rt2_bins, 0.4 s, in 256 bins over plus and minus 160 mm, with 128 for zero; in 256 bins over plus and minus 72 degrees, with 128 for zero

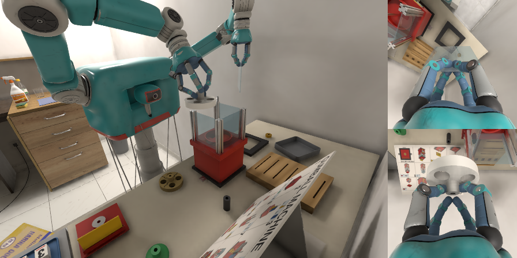R 473 -88 358, 59 -13 -80, 69 58 42, 17, tips 0 -21 122, 22 0 122, 0 10 117, -9 0 118. L 430 255 385, 0 0 -100, -96 28 0, 2, tips 0 8 122, 8 0 122, 0 -7 122, -7 0 122. Base. Camera 760 -479 484, -57 69 -45, 79 61 -7

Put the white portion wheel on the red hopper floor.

0 125 198 133 128 128 128 250 128 128 128 128 128 128 128 128 128 128 128 128 128 128 128 128 128 128 255 128 128 128 128 128 128 128 128 128 128 128 128 128 128 128
